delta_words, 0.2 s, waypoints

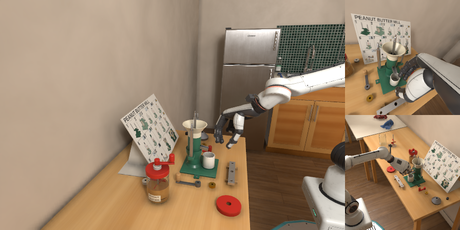R 217 419 815, -30 94 -17, -49 0 87, 34, tips 22 39 176, 33 94 178, 8 94 177, -14 57 93, -30 56 83. Base. Camera 568, 0 34 94, 100 1 0

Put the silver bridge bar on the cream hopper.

R right 6 down 5 near 4 tipaway 2 ccw 6 tipright 3 open 7t499497501i500503500m500504501r500500501l500500502 B500500500
